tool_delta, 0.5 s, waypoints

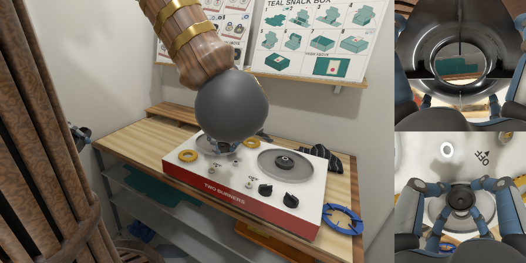R 101 430 691, 0 100 0, -82 0 57, 64, tips 0 -40 179, 45 -3 179, 0 43 179, -42 0 179. L -561 417 665, 12 98 13, -99 12 -5, 195, tips 0 126 167, 127 0 167, 0 -127 167, -127 0 167. Base. Camera 1362, -1 47 88, 100 1 0

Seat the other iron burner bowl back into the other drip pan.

R496504485500500501466t500513495i480502493m500479493r521501493 L500500499500500500500t494458511i433499513m501565513r563499512 B500500500
